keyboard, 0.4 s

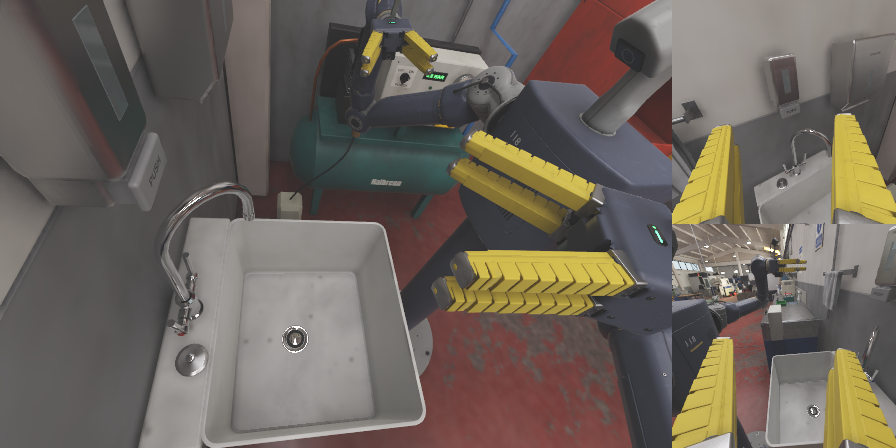R 190 293 646, 6 7 -100, -98 18 -5, 110. L 120 160 150, -95 7 32, 32 5 95, 110. Camera 1623, 15 80 59, 98 -18 0

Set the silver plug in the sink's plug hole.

R> x1 L> a7 f13 s13 k3 e3 l5 x43
